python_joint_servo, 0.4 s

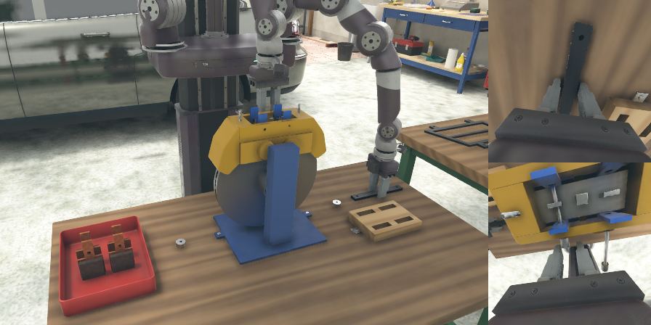R joints -43 13 43 101 1 22 -138, 296 36 1024, 0 1 -100, 1 -100 -1, 28. L joints 40 80 36 52 1 11 -131, 346 430 714, 1 0 -100, 100 0 1, 36. Torso joints 848. Base. Camera 1196 -398 1377, -82 33 -46, 37 93 1
right.servo_j([-0.752, 0.235, 0.749, 1.769, 0.018, 0.378, -2.416])
right.gripper.move(0.028)
left.servo_j([0.700, 1.405, 0.631, 0.901, 0.013, 0.199, -2.280])
left.gripper.move(0.036)
torso.move(0.848)
base.move(0.000, 0.000, 0.000)

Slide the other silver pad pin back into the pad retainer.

right.servo_j([-0.766, 0.156, 0.721, 1.823, 0.007, 0.428, -2.394])
left.servo_j([0.700, 1.403, 0.632, 0.903, 0.013, 0.198, -2.281])
